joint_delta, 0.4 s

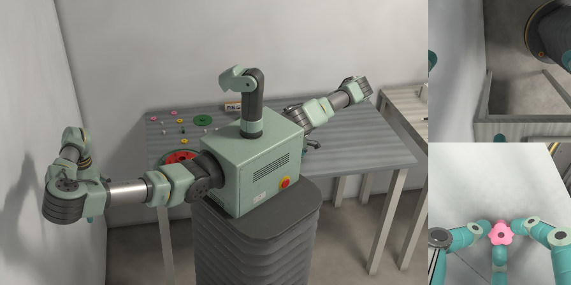R joints 40 90 -85 114 -128 58 112, 253 -499 15, 0 0 -100, 10 100 0, 27, tips 0 -20 147, 20 11 147, -19 10 147. L joints 5 110 0 128 -101 98 -84, 303 422 317, 0 0 -100, 0 -100 0, 142, tips 0 82 147, 71 -41 147, -71 -41 147. Torso joints 485. Base. Camera -778 765 1352, 63 -49 -61, -63 -78 -2

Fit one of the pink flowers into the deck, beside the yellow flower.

R504508505509503511494485t500503499i496499499m504498499 L501500499500500500500500 B500500500
